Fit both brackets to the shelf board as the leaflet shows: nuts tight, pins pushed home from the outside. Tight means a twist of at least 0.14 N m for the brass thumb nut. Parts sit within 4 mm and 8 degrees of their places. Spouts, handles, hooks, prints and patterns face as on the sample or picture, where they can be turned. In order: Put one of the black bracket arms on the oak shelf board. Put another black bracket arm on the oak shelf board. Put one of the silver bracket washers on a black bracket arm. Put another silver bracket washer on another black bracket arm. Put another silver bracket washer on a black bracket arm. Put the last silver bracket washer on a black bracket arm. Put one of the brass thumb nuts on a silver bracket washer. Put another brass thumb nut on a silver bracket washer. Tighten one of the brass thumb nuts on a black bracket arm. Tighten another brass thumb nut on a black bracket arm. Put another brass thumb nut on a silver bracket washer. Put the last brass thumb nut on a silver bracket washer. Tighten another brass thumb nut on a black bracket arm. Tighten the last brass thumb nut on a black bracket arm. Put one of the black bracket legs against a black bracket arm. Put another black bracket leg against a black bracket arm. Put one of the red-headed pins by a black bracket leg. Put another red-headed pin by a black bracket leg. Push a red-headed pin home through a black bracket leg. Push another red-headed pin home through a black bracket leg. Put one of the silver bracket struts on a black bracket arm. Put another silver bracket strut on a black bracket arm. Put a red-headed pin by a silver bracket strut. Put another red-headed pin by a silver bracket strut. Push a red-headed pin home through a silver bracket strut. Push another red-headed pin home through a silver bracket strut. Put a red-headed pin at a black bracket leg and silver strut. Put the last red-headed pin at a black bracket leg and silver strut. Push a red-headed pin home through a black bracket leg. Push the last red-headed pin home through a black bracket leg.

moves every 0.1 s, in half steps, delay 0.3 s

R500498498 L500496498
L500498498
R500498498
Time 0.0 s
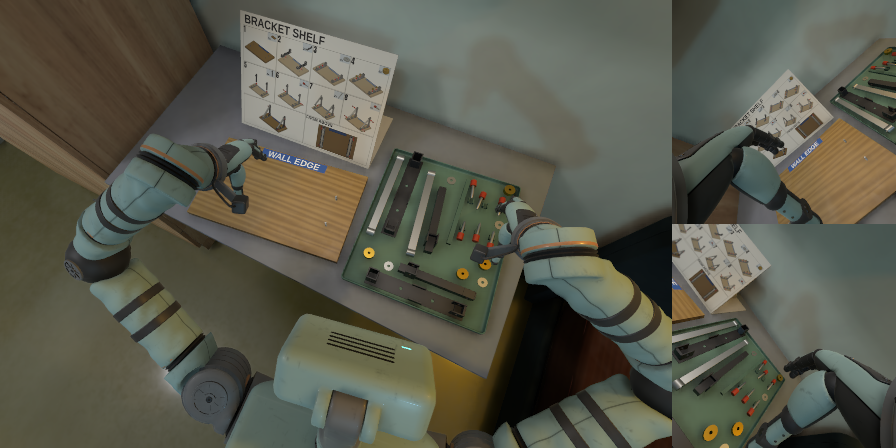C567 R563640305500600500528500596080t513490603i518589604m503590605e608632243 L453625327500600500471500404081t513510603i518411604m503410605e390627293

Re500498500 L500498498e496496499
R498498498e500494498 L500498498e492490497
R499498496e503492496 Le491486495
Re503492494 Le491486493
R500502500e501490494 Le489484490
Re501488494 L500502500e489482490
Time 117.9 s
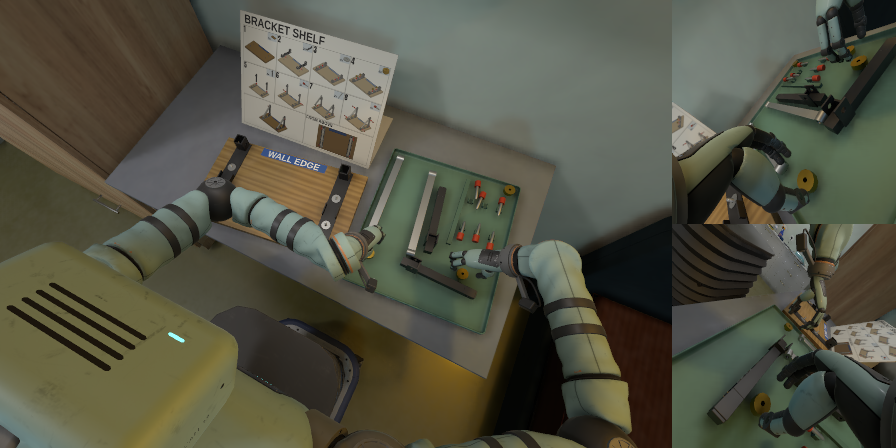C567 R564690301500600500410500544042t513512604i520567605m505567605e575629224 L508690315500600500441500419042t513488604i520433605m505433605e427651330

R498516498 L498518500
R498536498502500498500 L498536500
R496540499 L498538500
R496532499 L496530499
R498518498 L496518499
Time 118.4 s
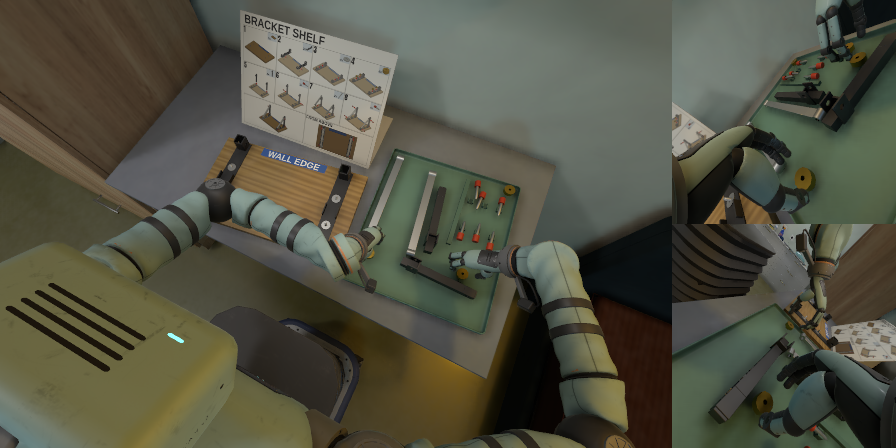C567 R564692301500600500410500544042t513512604i520567605m505567605e575630224 L508693315500600500441500419042t513488604i520433605m505433605e427651330

R498506498 L498506500
L498500500
hold
hold
Rt500503500i500497500m500498500 Lt500497500i500503500m500503500
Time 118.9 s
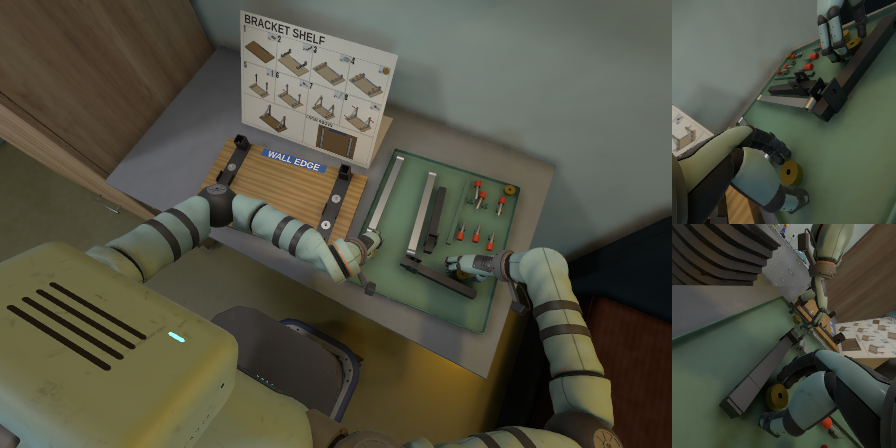C567 R564699301501600500410500544042t513512604i520567605m505567605e574634224 L508699315500600500441500419042t513488604i520433605m505433605e426654328

Rt500505500i500495500m500495500 Lt500495500i500505500m500505500
R496496499t500505500 Li500505500
Rt500505500i500495500m500495500 Lt500496500i500505500m500505500
Rt500504500i500495500m500495500 Lt500496500i500505500m500505500
Rt500504500i500495500m500495500 Li500505500m500505500
Rt500504500i500495500m500495500 Lt500496500i500505500m500505500
Rt500504500i500495500m500495500 Lt500496500i500505500m500505500
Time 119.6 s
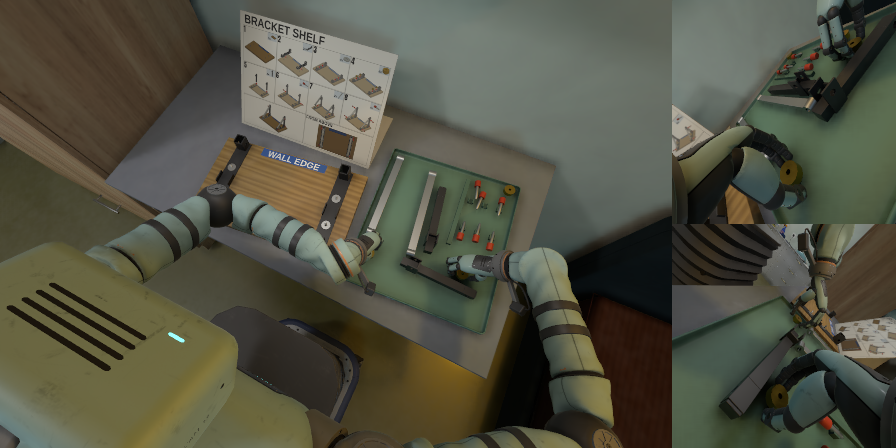C567 R564699301501600500410500544031t513518605i520561605m505561605e574634224 L508699315500600500441500419031t513483604i520439605m505439605e426654328

Rt500505500i500495500m500495500 Lt500496500i500505500m500505500
Rt500501500i500499500m500499500 Lt499500500i500502500m500501500
Rt500509498i499497499m500497499 Lt500492499i499503499m500503499
Rt501516495i499494498m500494497 Lt501484496i499506498m500506497
Rt502522493i499491497m500491496 Lt502478493i499509497m500509496
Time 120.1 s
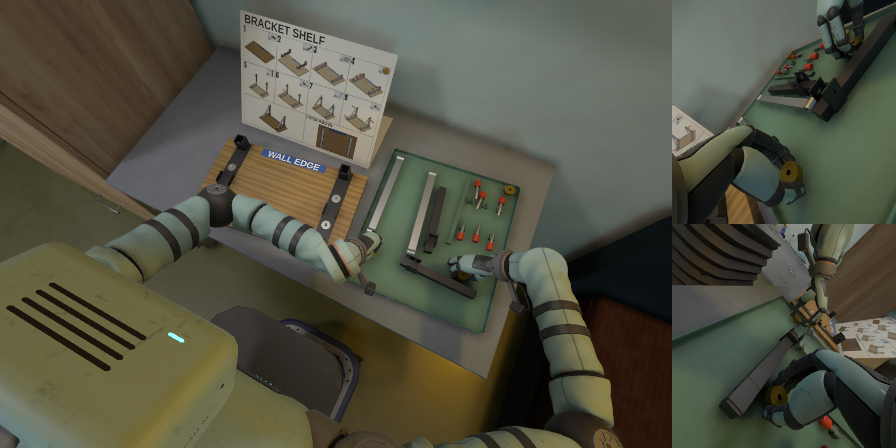C567 R564699301501600500410500544022t513521605i520555606m505555606e574634224 L508699315500600500441500419022t513480605i520446606m505445606e426654328

Rt502520493i499491497 Lt502480493i499509497
Rt501520494i498490497m499489496 Lt502480494i498511497m499511496
Ri498490497
Lt502480494
R498492500 L496492499
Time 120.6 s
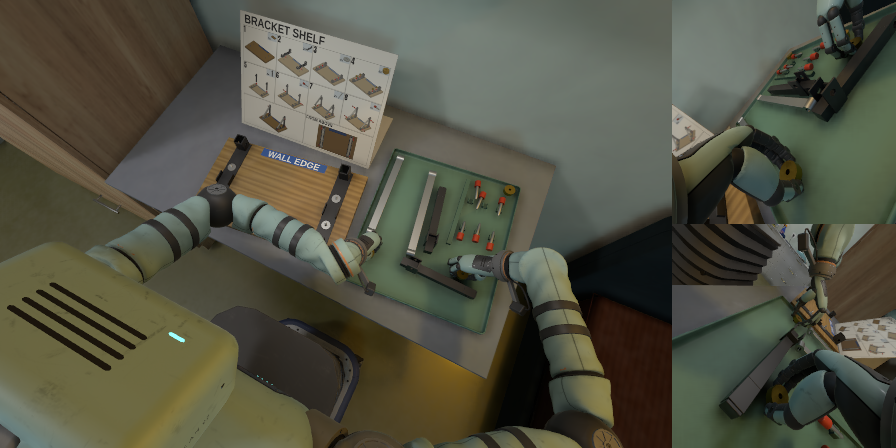C567 R564699301501600500410500544019t513523604i520554605m506556605e574634224 L508699315500600500441500419019t513477604i520446605m506445605e426655328

R498474500 L496472499e505484509
R496454501 L491450505
R484440510500498500500 L463452529500496500500
R470436522500496500500 L433468552500490500500
R450448537500496500500 L417478564500488500500
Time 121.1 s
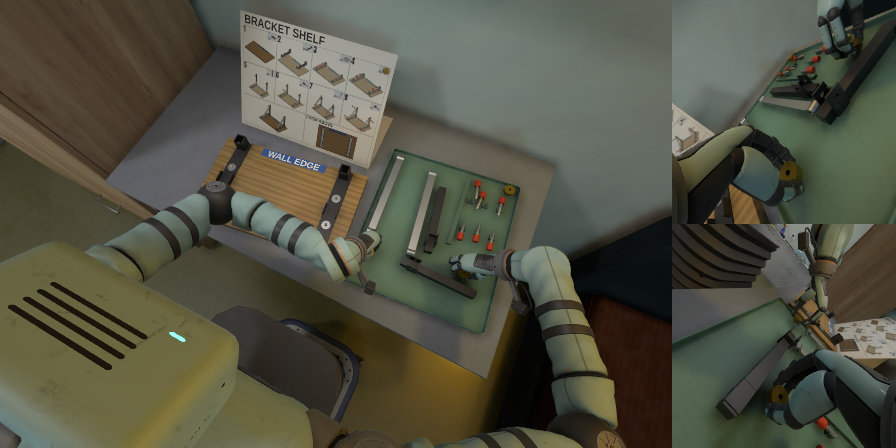C567 R564696301501600500410500545019t513523605i520554605m505555605e574633224 L508695316500600500441500419019t513478604i520447606m505446605e426653329

R436466551500494500500 L412484569500488500500
R431480556500494502500e489502561 L412486569500488502500e411478529
R430490558500496502500 L412488569500488502500e411474525
R431494556500496500500 L415486568500488502500e410474517
R429494556500494500500 L415486566500488500500e410474508
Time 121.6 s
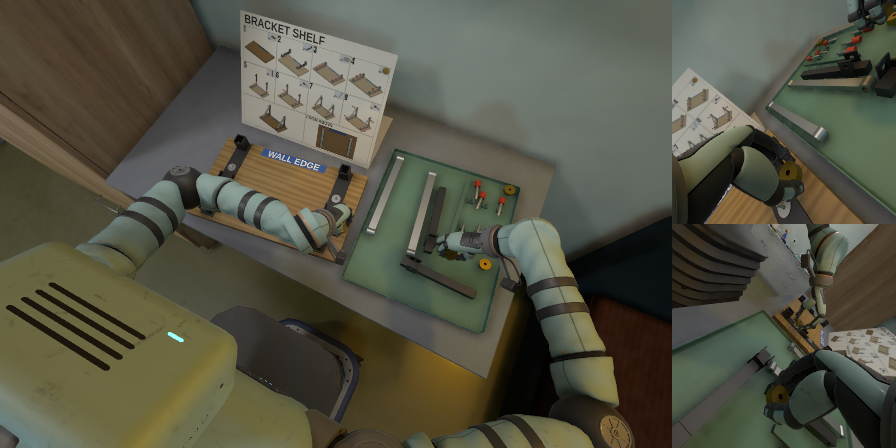C567 R552684311501600500409500541019t513523605i520554605m505555605e574629230 L489688331501600500448500414019t513478604i520447606m505446605e409650337

R428494558502494500500 L415486568500488500500
R431496556502496500500 L415488568500488502500
R440496549500496500500 L419486564502488502500
R449498541 L424486559502490500500
R463496527502498500500 L440490545500492500500
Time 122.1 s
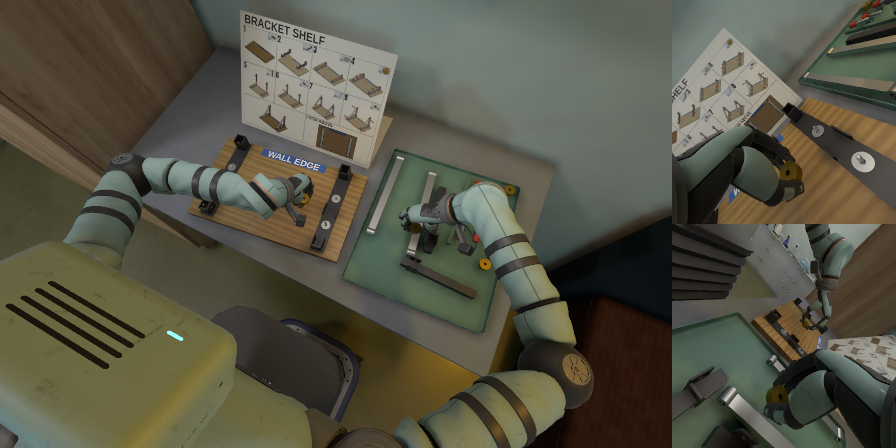C567 R533683327500600500407500536019t513523605i520554605m505555605e568631248 L466685350500600500458500409019t513478604i520447606m505446605e384642341

R477496517502498500500 L459490532500494500500
R489496508 L477494517
R496496501 L491496507502498500500
L498496502
Rt500520493
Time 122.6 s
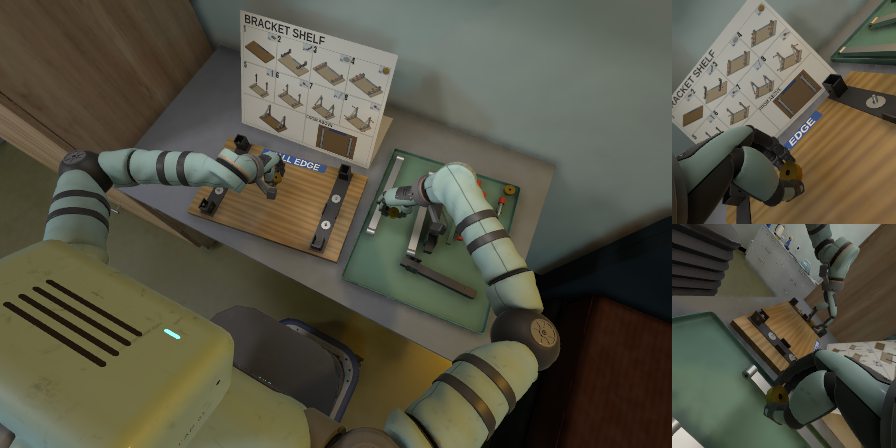C567 R523683336500600500406500534019t513523605i520554605m505555605e561632259 L449683363500600500465500406019t513478604i520447606m505446605e366635338

hold
hold
hold
hold
R501498496 L501496496
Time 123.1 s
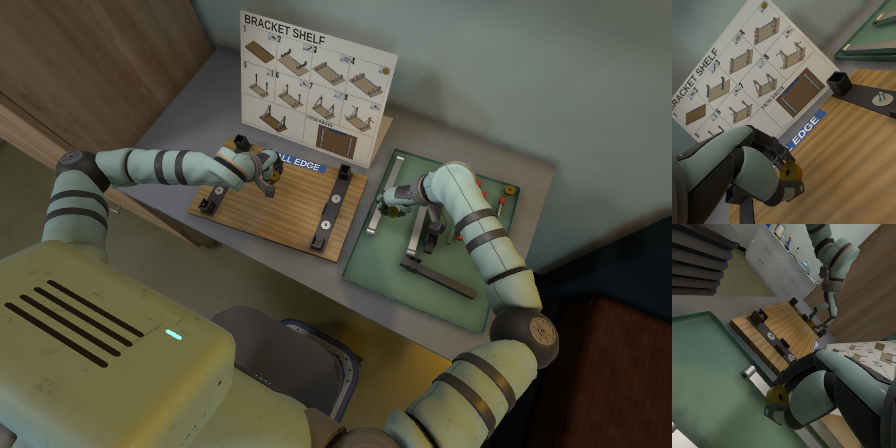C567 R522683336500600500406500534019t513523604i520554605m505555605e561632260 L449683363500600500466500406019t513478604i520447606m505446605e365635338

L503496494
hold
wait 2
Lt501480493 B500504500
B500515500
B499530500
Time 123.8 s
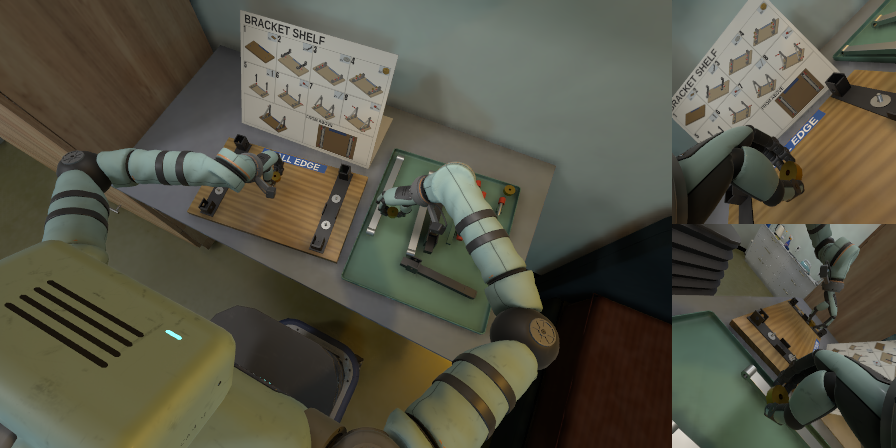C567 R523683336500600500406500534019t513523604i520554605m505555605e561633259 L449683363500600500466500406019t513478604i520447606m505446605e366635338

B499543501
R485494504 B498552501
L490500502 B498555501
B499553500
B499545500
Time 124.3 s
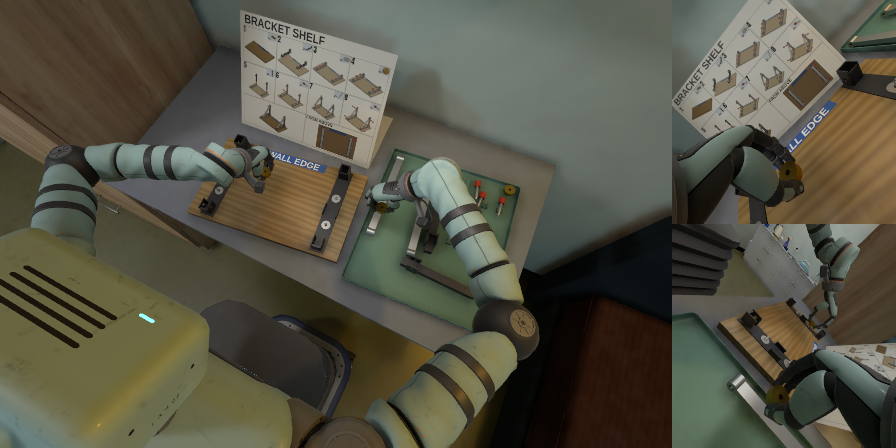C567 R513683340499600500406499534019t513523604i520554605m505555605e550632265 L440683368499600501466501406019t513478604i520447606m505446605e355635343

L509494495500500502500 B499532500
B500516501
hold
hold
hold
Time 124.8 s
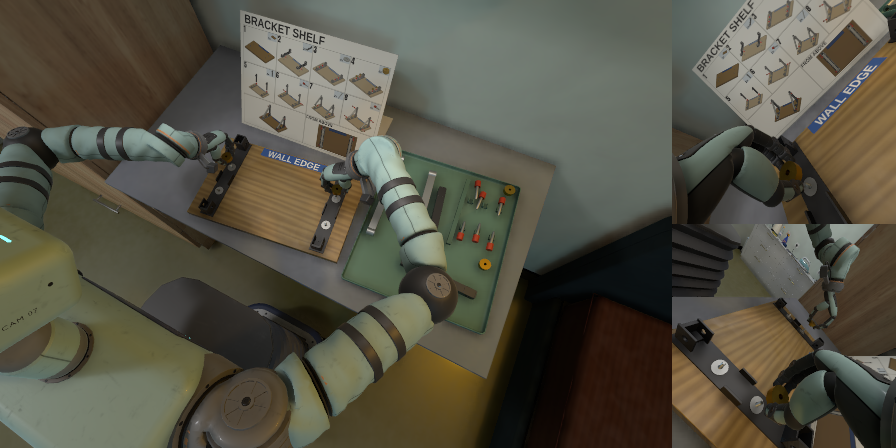C567 R488683353500600500406501534019t513523604i520554605m505555605e528633276 L414684380500600500466500406019t513478604i520447606m505446605e332635354

hold
hold
hold
hold
hold
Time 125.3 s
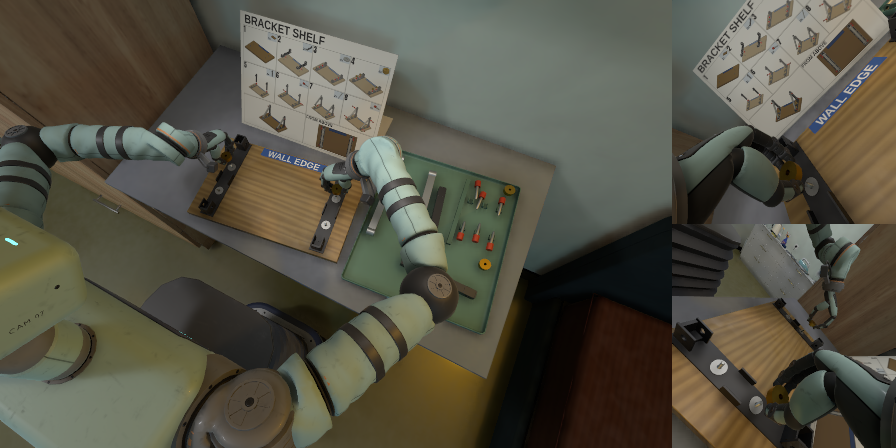C567 R488683352500600500406500534019t513523604i520554605m505555605e527633277 L415683379500600500466500406019t513478604i520447606m505446605e331635354

hold
R500498498 L500498498
R498512498501500496500 L498510500496500499500
R499524496501502494500 L496524501492500501500
R499524496 L498524500
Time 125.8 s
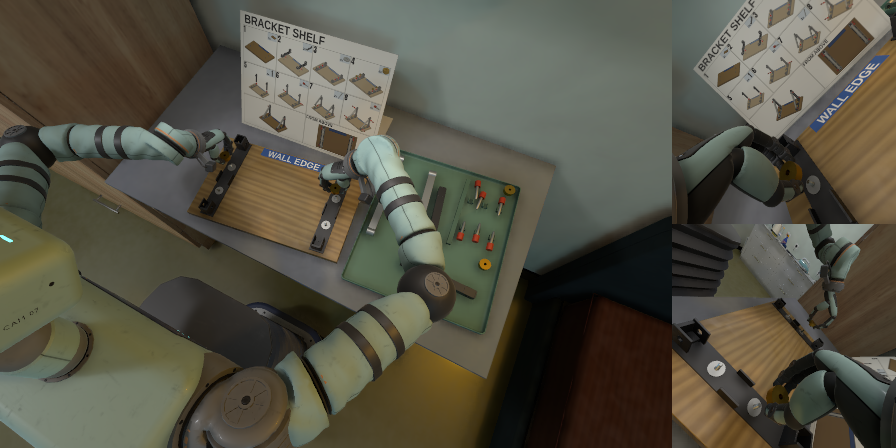C567 R488683353500600500406500534019t513523604i520554605m505555605e527633277 L414683380500600500466500406019t513478604i520447606m505446605e331635354

R500516498 L498516498
R500508498 L501508496
R501502496 L500502498
hold
hold
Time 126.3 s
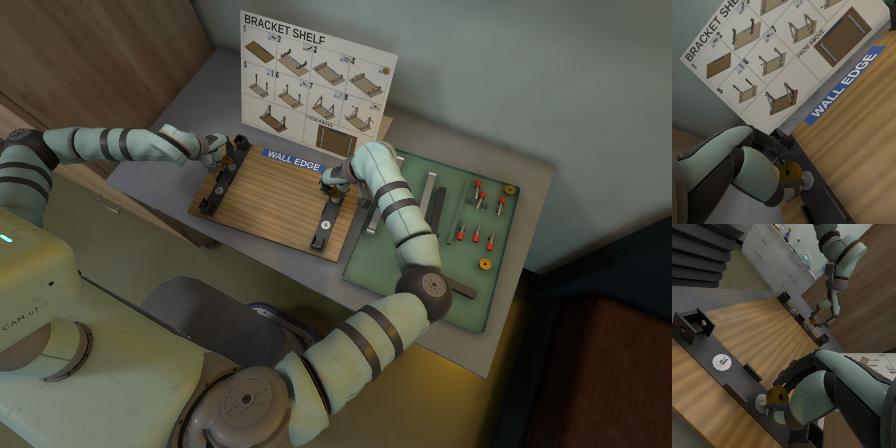C567 R488689353502600500406502534019t513523604i520554605m505555605e526635277 L414689380499600496466496406019t513478604i520447606m505446605e331637354

hold
hold
Rm500489495
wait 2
R498502500 L498502498
R496506499 L498508498502502498500
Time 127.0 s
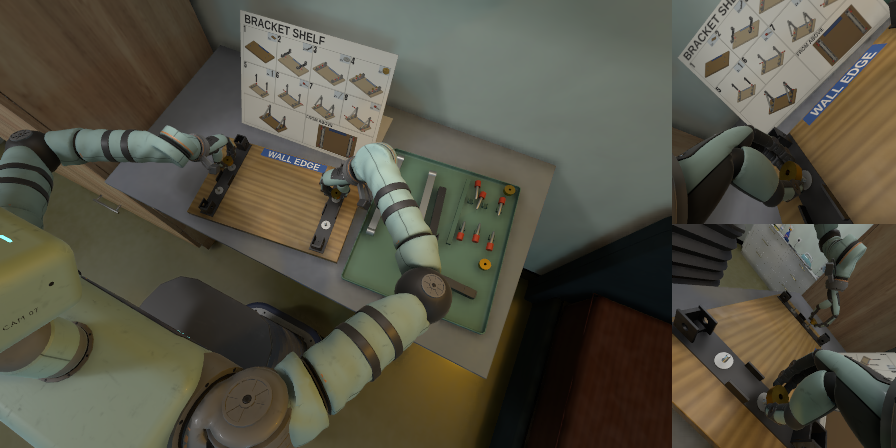C567 R488689352502600500406502534019t513523604i520554605m505555605e526635276 L414689380499600496466496406019t513478604i520447606m505446605e331637354

R496508499 L498510498
R498508498 L498508498
hold
R498500498 L501500496
hold
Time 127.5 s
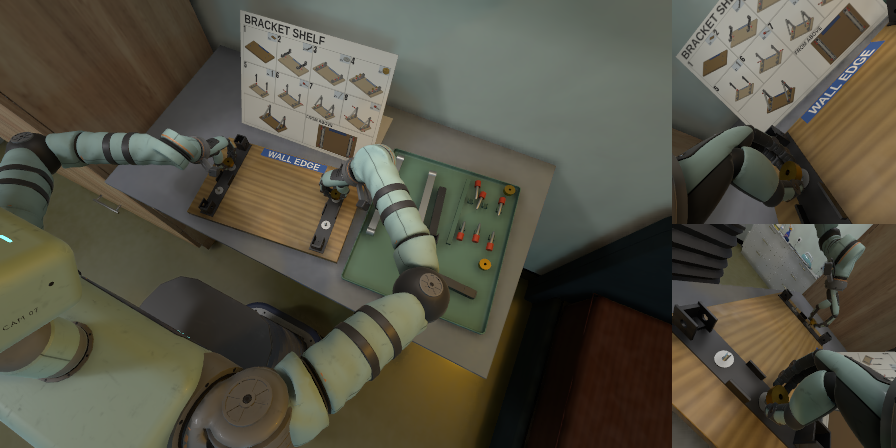C567 R488691353502600500406502534019t513523604i520554605m505555605e525636277 L414691380500600497465497406019t513478604i520447606m505446605e331639353

hold
hold
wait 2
R500504498 L498504498500498502500
R501510496 L498510498502498502500
R501506496498500500500 L498506498t500480494i499511496
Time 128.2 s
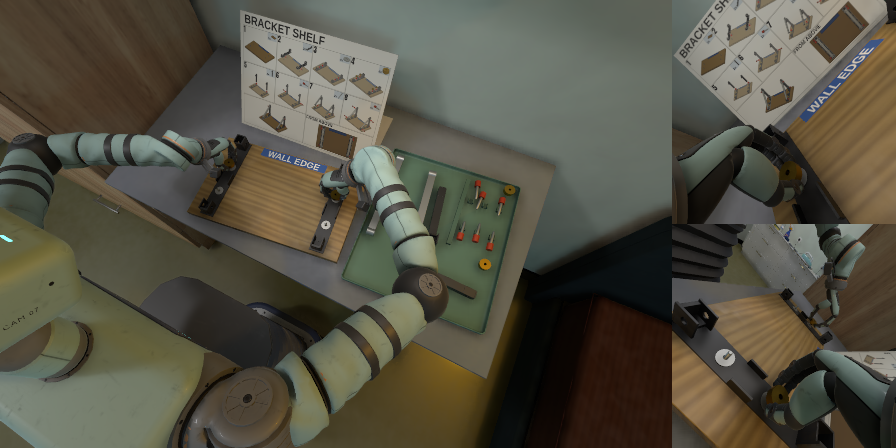C567 R487692353502600500406502534019t513523604i520554605m505555605e525637277 L414692380500600497465498406019t513478604i520447606m505446605e331639353

R500500498 L498502498
hold
L498500498
hold
hold
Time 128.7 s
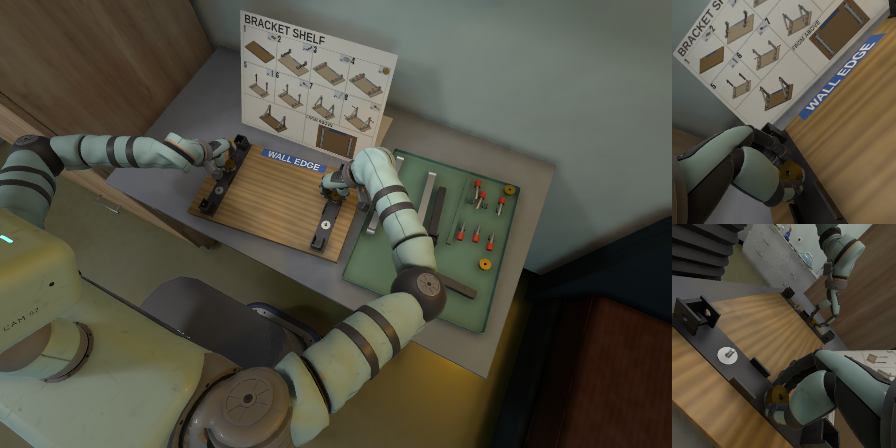C567 R488694353502600499406502534019t512523604i520554605m505555605e524638277 L414694380499600498466498406019t513478604i520447605m505446605e331640353

hold
R500500498502510500500 L496502497502510500500
R502500498504522503500 L497502495502524498500
R502500498502546502500 L497504495500554498500
R502500500500570502500 L496504497500584500500
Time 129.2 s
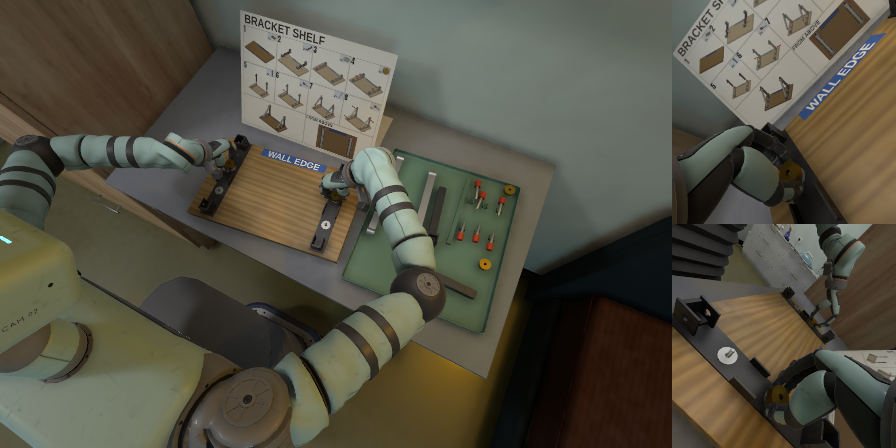C567 R488694353502600499406502535019t512523604i520554605m505555605e524638277 L414694380499600498465498406019t512478604i521448605m505446605e331640353

R500500498500578500500 L496504497500598502500
R500502498500580500500 L496504497500600500500
R500502498500580500500 L496504499498596500500
R500500498500578500500 L496502501500594500500t503481494m500512495
R502500498502578500500 L496502501500596500500
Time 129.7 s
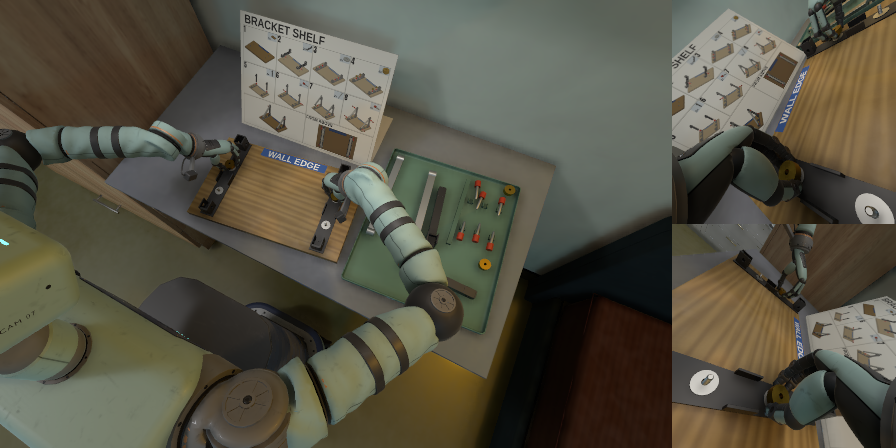C567 R488694353501600500438501579018t512524604i520554605m505556605e530636270 L414694380499600500415499448018t511477604i521447605m505445605e325633352

R502500498502580500500 L498502500498598500500
R500500498500582500500 L498502500498600500500
R500500498500582500500 L498502500500600500500
R501500496500582500500 L498502500500600500500
R501500496500582498500e461520543 L498502500500600500500
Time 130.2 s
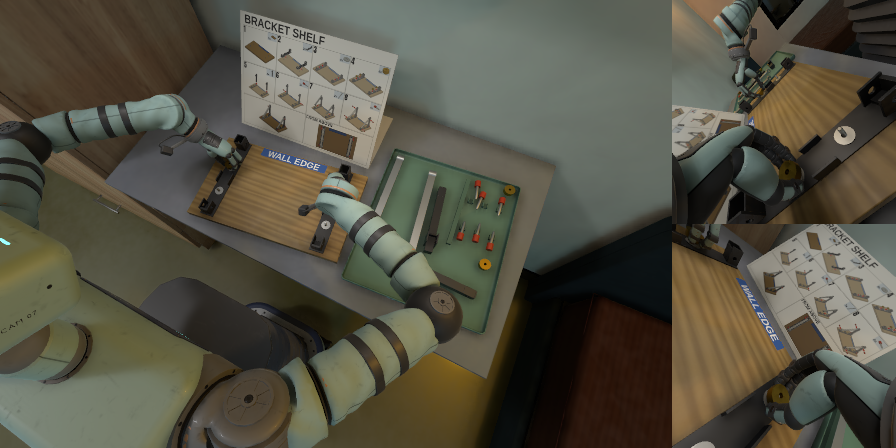C567 R488694353500600499508501600019t513524604i520555605m505556605e530637269 L413694380499600500406499534018t513477604i521447605m505445605e330632355

R501500496500580498500 L498502498500600500500
R501500496500580500500 L498502498500600502500
R501500496500582500500t499518494 L500502498502600502500
R501500496498578498500t499515496i499491498m500490497e448504547 L500502498502596500500t501484495i498509497m500509496
R501500496498556498500t500506499i499497499m500496499 L500500500500568502500t500494499i499503499m500503499
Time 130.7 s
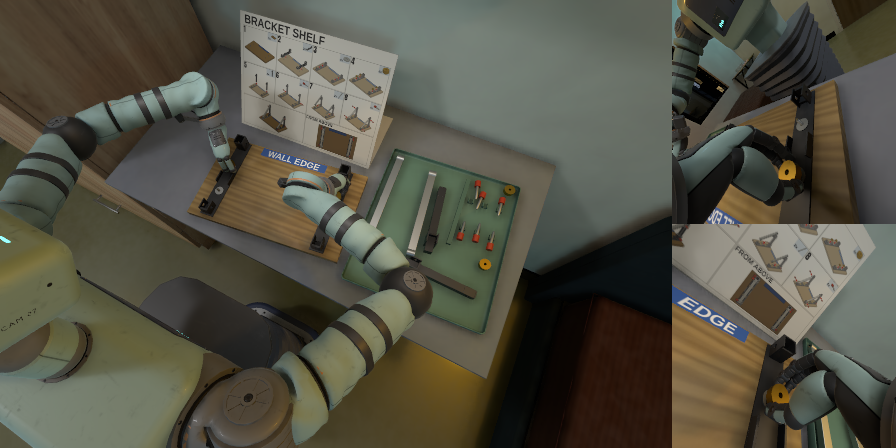C567 R488694353500600500574501567019t513524604i520555605m505556605e520643279 L413694380501600500472500596018t513477604i521447605m505446605e351635360

R499498496500528500500t500500499i500501500m500501500 L500500498500534502500t500501500i500499500m500499500
R499496496t500500499i500502500m500502500 L500496498i500499500m500499500
R499492496500498500500t499499500i500502500m500502500 L500492498502498500500t500501500i500498500m500498500
R499484496500484500500t499498500i500502500m500502500 L500486498502484500500t500502500i500498500m500498500
R500480498500470500500t499495500i499505500m500505500 L498482498500470500500t500505500i500494500m500495500
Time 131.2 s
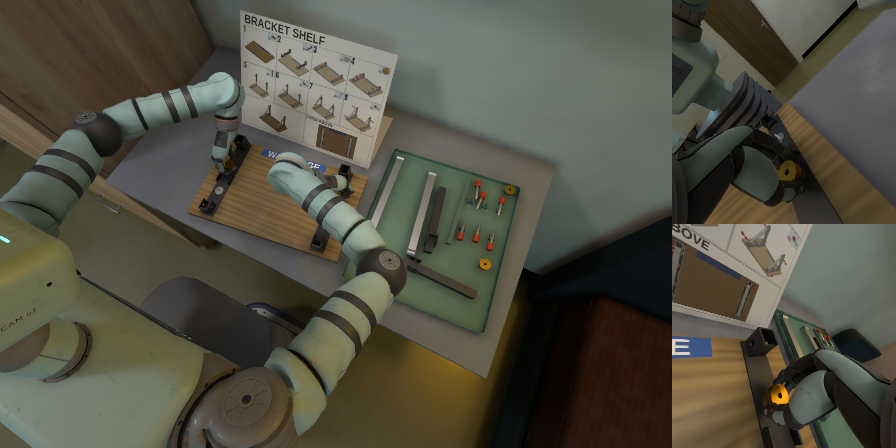C567 R488694353499600500597501524021t514522604i521556605m505556605e510645288 L413694380500600500531500595021t513479605i521446605m505445605e366634361

R498486498500444500500m500504500 L499484496500444500500t500504500i500493500m500495500
R499494496500416500500t500497500 L501492496500418500500i500495500
R501496496500402500500 L498498498500404500500i499498500m500499500e430504495
R500496498500398500500 L498498498500402500500
R500496498502398502500 L498498498500402498500i500501500
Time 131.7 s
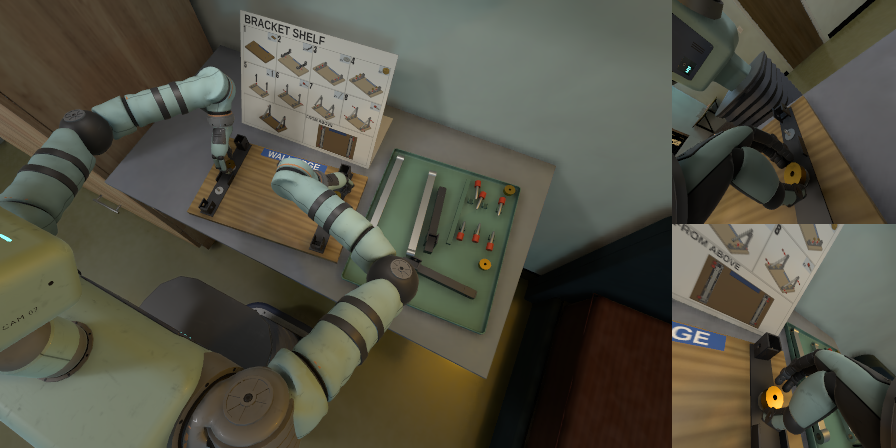C567 R488692353500600499584501554031t513517604i520561605m505561605e515644284 L413691380500600501499499600032t513483605i521438605m505439605e361633361

R500498498502398502500e541468456 L500498498500400498500i500501500
R500498498500398502500 L500496498500400498500
R500496498500398502500 L498496500500402498500
R500496498502398502500 L498498500500402498500
R502496500502400502500 L500498498500402498500
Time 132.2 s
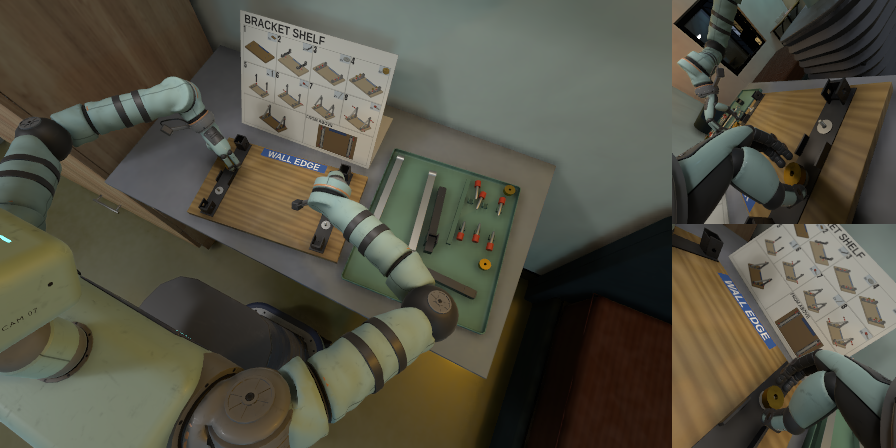C567 R488692353501600499504501600032t513516604i520562605m505562605e528639270 L413692380499600501419499559033t513483605i520438605m505438605e339633358

R502496500500402502500 L501498496500404498500
R500496500500402502500 L501498494500406498500
R498496500500400502500 L501496496500406498500
R498496498500400500500t500502500i500498500m500499500 L500496500500404498500t500498500i500502500m501501500
R498506498502420500500t500505500i500495500m500495500 L502504502502420498500t500495500i500505500m501505500
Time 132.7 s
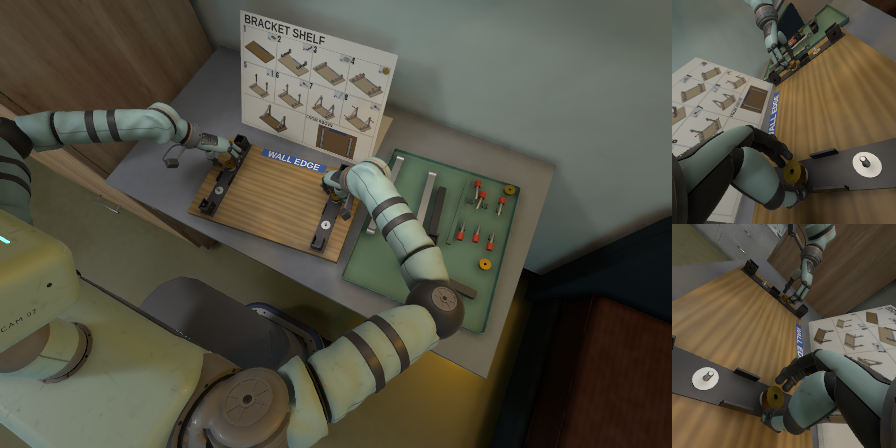C567 R488692353501600500421501562032t513516604i520562605m505562605e530635271 L413692380498600500404498472033t513483605i520438605m505438605e325626353

R498516498500446500500i500495500 L500514500502446498500t500495500i500505500
R498512498500470498500t500504500i500494500m500495500 L500512498502470500500t500495500i500506500m500505500
Rt500504500i500494500m501495500 Lt500495500i500506500m500505500
Rt500499500i500499500m501495500 Lt500501500i500501500m500505500
R501498496i500498499m500499500 Lt500499500i500502500m500501500
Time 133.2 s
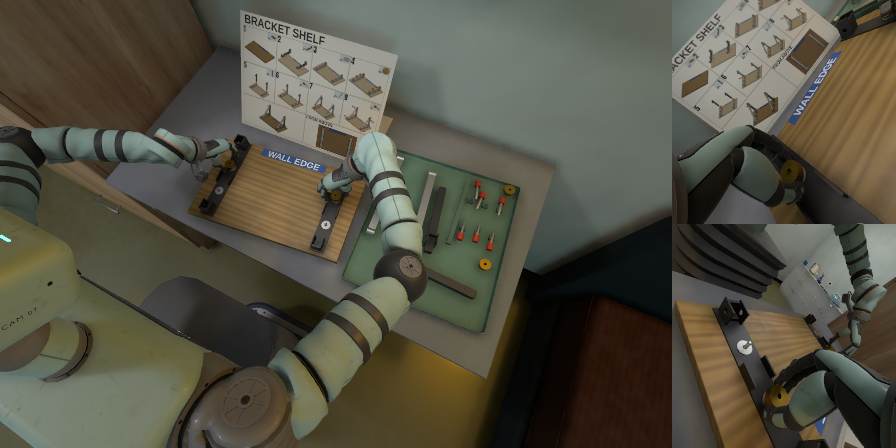C567 R488694353500600501400500495024t513520604i520557606m505558605e518638285 L413694380500600499443500418024t513479605i520443605m506442605e327633353

Rt500507498i499495498m500497498 Lt501492498i499505498m499503498e503494505
R503500496500510500500t501516496i499491498m499494497 L500500498500510500500t502484495i499509497m499506497
R503500496500524500500t502521494i499488497m499491496 L500500498500524500500t502478493i498512496m499509496
R501498496500554500500 L499498496500552502500
R500498498500586500500i498488496m500491496 L499500494498582502500t502480494
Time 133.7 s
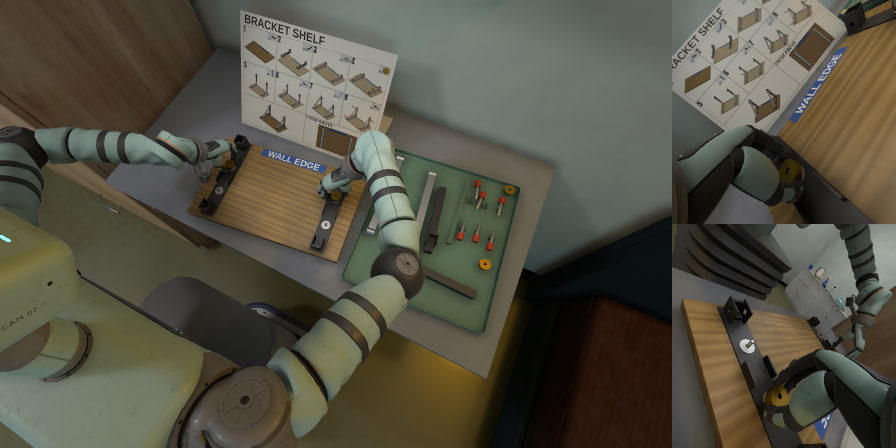C567 R487694353501600501400501494021t513521604i520555605m505555605e517638286 L413694380500600500445500417021t512478605i520445606m505445605e328634353

R501498496500598500500m500492497 L499500496498596500500
R503498496500596500500 L498498498500594500500m500509497
R503500496502596500500 L498498500502590500500
R501500494502598500500 L500500500500594500500
R499500494500602502500 L500498498498600500500
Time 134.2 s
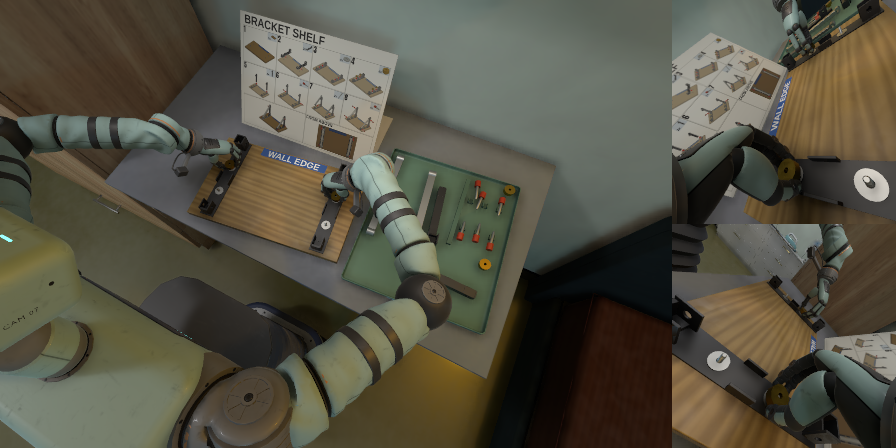C567 R488694353502600499417502556019t511523604i520554605m505554604e526638274 L413695380499600499406499467019t511476604i520445605m505445605e325626353

R499500496500604502500 L499498496498602500500
R498498498502606500500 L499498496498604500500
R498498498502608498500 L499498496500604500500
R498498498502610498500 L499498496500604500500
R498498498500610498500e444528558 L499498496500604502500
